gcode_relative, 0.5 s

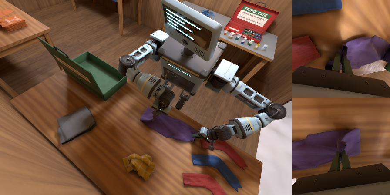R 417 29 120, 1 -9 -100, 17 -98 9, 7. L 353 322 33, 8 -46 -88, 16 -87 47, 7. Base. Camera 890 158 941, -53 -26 -81, -58 81 11

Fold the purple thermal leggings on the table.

T1 G91 G1 X-6.1 Y39.6 Z-36.0 A-4.9 B-0.7 C-0.5 S7.4
T2 G91 G1 X0.0 Y0.0 Z0.0 A0.0 B0.0 C0.0 S6.3
